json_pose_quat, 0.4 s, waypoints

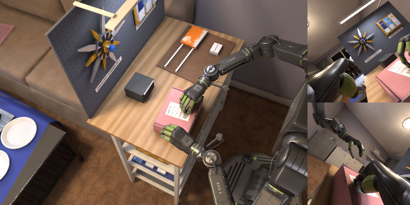R 485 51 83, 11 67 -73, 12 72 68, 0, tips 11 48 121, 21 48 125, 3 53 127, -13 50 121, -28 51 109. L 483 220 150, 70 -11 -70, -70 10 -71, 36, tips 15 -21 125, 21 -72 126, 4 -73 126, -13 -72 121, -28 -75 109. Base. Camera 212 681 1222, 32 -44 -84, -86 -51 -6
{"right": {"position": [0.485, 0.051, 0.083], "rotation": [0.029, 0.076, 0.928, 0.364], "gripper": 0.000, "thumb": [0.011, 0.048, 0.121], "index": [0.021, 0.048, 0.125], "middle": [0.003, 0.053, 0.127], "ring": [-0.013, 0.050, 0.121], "little": [-0.028, 0.051, 0.109]}, "left": {"position": [0.483, 0.220, 0.150], "rotation": [0.249, -0.602, 0.700, -0.293], "gripper": 0.036, "thumb": [0.015, -0.021, 0.125], "index": [0.021, -0.072, 0.126], "middle": [0.004, -0.073, 0.126], "ring": [-0.013, -0.072, 0.121], "little": [-0.028, -0.075, 0.109]}, "base": [0.000, 0.000, 0.000]}

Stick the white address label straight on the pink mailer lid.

{"right": {"position": [0.480, 0.051, 0.080], "rotation": [0.027, 0.077, 0.929, 0.362], "thumb": [0.015, 0.048, 0.121], "index": [0.021, 0.044, 0.124], "middle": [0.005, 0.046, 0.124], "ring": [-0.013, 0.047, 0.121], "little": [-0.028, 0.048, 0.109]}, "left": {"position": [0.484, 0.224, 0.150], "rotation": [0.248, -0.603, 0.700, -0.292], "thumb": [0.015, -0.022, 0.125]}}
